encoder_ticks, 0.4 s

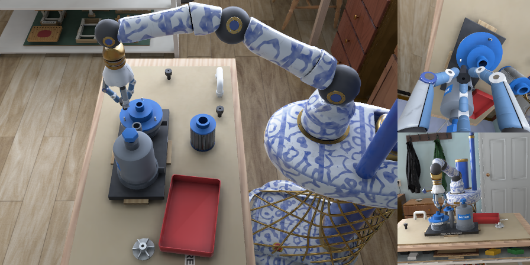R joints 8 62 42 44 -36 82 -166, 686 74 1010, 1 0 -100, -99 -11 -1, 22, tips 0 -18 146, 15 10 146, -18 10 146. Torso joints 582. Base. Camera 268 817 1874, 14 -60 -78, -97 -23 0
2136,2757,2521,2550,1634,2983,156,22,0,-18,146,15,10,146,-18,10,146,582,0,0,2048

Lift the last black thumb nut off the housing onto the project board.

2290,2577,2506,2891,1709,2839,496,7,0,-4,139,-4,1,136,4,-2,134,582,0,0,2048
